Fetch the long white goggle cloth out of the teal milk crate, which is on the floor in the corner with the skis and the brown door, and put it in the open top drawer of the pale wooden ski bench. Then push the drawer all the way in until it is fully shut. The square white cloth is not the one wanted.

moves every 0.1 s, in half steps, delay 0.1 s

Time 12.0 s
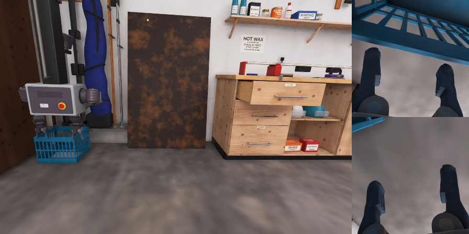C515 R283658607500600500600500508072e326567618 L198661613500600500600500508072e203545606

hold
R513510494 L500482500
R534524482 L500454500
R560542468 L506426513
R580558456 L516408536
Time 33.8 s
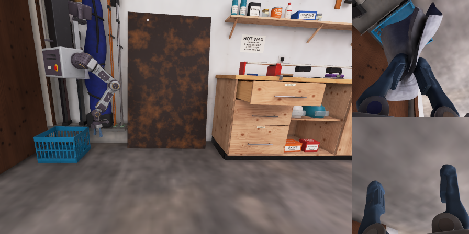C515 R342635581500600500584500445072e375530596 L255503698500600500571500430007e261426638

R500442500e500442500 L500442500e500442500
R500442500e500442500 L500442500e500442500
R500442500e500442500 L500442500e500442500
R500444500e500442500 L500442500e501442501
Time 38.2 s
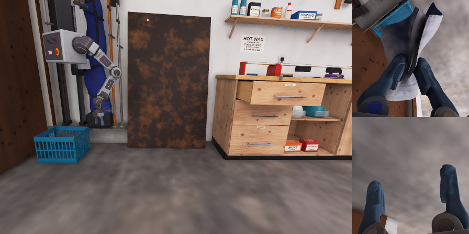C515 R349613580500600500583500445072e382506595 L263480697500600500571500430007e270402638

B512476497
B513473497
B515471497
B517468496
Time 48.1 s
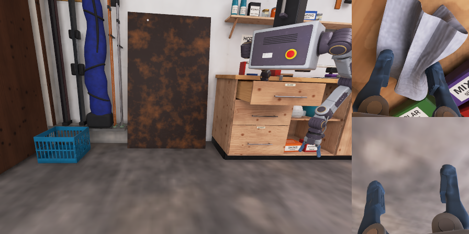C515 R698613476500600500565500424072e733506481 L690544634498597525552522418042e669448581

L503416481
L504392475500498500500
L505376469502492496500
L503368463502484492496
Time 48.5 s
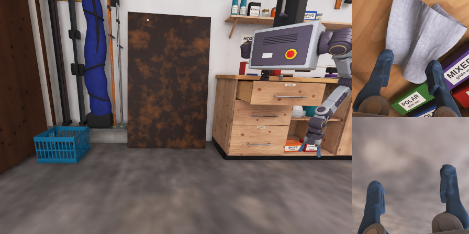C515 R698613476500600500565500424072e733506481 L691532631499597525553522418042e667436576

L504370453505478487500e458394442
L505374444504472484490e444394443
L507392422506466480500e436400442
L509416401505462478490e435412439
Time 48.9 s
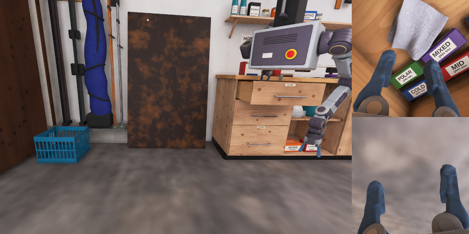C515 R698613476500600500565500424072e733506481 L691510623503596528566519427031e660419566

L511446379507462479500e438428445
L511472368507462479489e444444457
L512488362507464479500e451460468
L510496361507464479489e465472472
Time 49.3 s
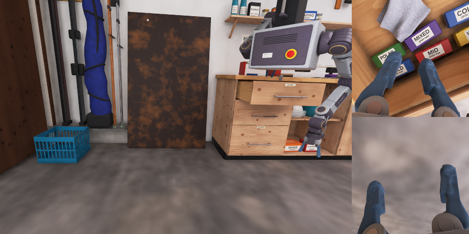C515 R698613476500600500565500424072e733506481 L693503603509594533581513443016e651409559

L511502359507464479500e477482479
L509508362507464479494e494494490
L509534379506468480500e522516505
L506562402505472482495e553538512
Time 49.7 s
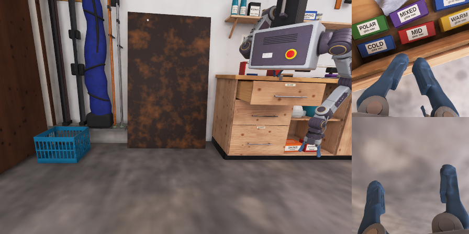C515 R698612476500600500565500424072e733506481 L695505582512591539592505460002e649408556

L504594441504480488500e576560519
L502610474e583574528
L501606498499496497500e572574531
L499586506e552566534
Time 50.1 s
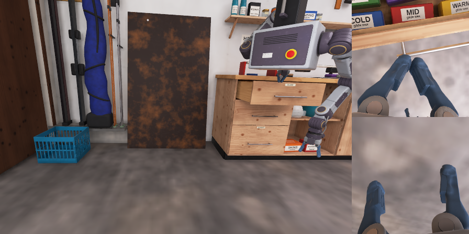C515 R698612476500600500565500424072e733506481 L695518575513590542595501468000e661418560

L498556508e532544526
Le515524515
hold
hold
